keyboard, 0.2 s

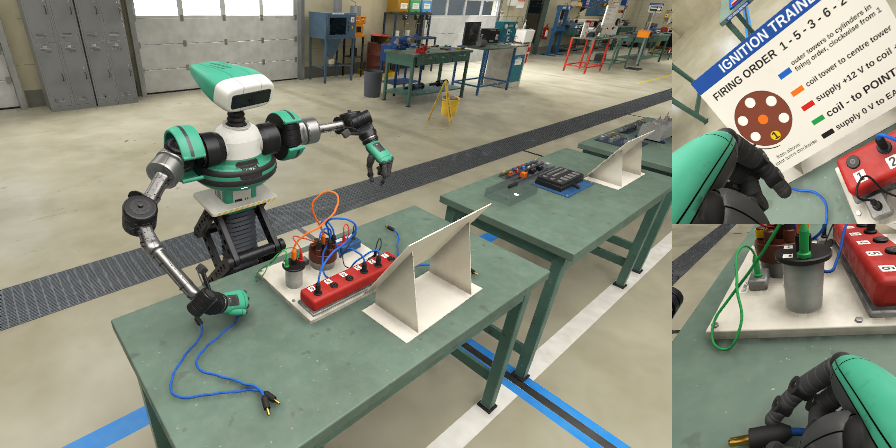R -297 898 1075, -26 77 59, 91 0 40, 1, tips 13 35 124, 24 58 126, 7 44 64, -10 42 57, -22 41 51. L 169 592 1404, -1 100 -1, -73 0 68, 16, tips 15 -25 124, 15 -68 125, 7 -44 74, -10 -41 66, -21 -39 60. Base. Camera 917, 2 48 88, 100 -4 0

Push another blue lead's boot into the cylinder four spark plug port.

R> r1 x1 thumb 1 -8 4 index -2 8 4 L> x1
